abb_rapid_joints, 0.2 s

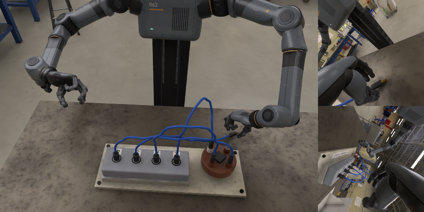R joints 1 66 -10 92 -24 57 3, 572 -300 228, 89 43 -17, -42 90 10, 38, tips 17 20 124, 26 74 125, 6 74 125, -13 40 67. L joints 81 69 -122 72 -26 77 25, 482 307 39, 4 -16 -99, 76 65 -7, 33, tips 17 -22 123, 26 -72 125, 6 -71 125, -13 -40 67. Torso joints 644. Base. Camera 1186 77 856, -70 -8 -71, -11 99 0
T_ROB_R: MoveAbsJ [0.8,66.3,-10.4,91.6,-23.9,56.7,3.3], vmax, fine, tool0;
T_ROB_R: g_MoveTo 37.5;
T_ROB_R: Set_thumb [16.5,19.7,123.8];
T_ROB_R: Set_index [26.0,73.7,124.9];
T_ROB_R: Set_middle [5.6,73.7,124.6];
T_ROB_R: Set_ring [-13.1,40.5,66.7];
T_ROB_L: MoveAbsJ [80.6,69.3,-122.3,71.5,-26.1,77.4,24.9], vmax, fine, tool0;
T_ROB_L: g_MoveTo 33.3;
T_ROB_L: Set_thumb [17.2,-22.0,123.3];
T_ROB_L: Set_index [25.8,-72.2,125.2];
T_ROB_L: Set_middle [5.6,-71.4,124.9];
T_ROB_L: Set_ring [-13.1,-40.2,66.6];
Set_torso [644.2];
Set_base [0.0,0.0,0.0];

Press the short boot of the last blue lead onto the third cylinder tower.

T_ROB_R: MoveAbsJ [0.7,66.4,-10.3,91.7,-23.9,56.6,3.3], vmax, fine, tool0;
T_ROB_R: g_MoveTo 37.9;
T_ROB_R: Set_thumb [16.6,19.8,123.8];
T_ROB_R: Set_index [26.1,74.3,124.9];
T_ROB_R: Set_middle [5.6,73.7,124.7];
T_ROB_R: Set_ring [-13.4,39.9,66.2];
T_ROB_L: MoveAbsJ [79.6,68.0,-122.3,70.6,-26.4,77.0,25.1], vmax, fine, tool0;
T_ROB_L: g_MoveTo 33.0;
T_ROB_L: Set_thumb [17.3,-22.0,123.3];
T_ROB_L: Set_index [26.1,-72.2,125.2];
T_ROB_L: Set_ring [-13.2,-40.5,65.8];
Set_base [-0.1,0.0,0.0];
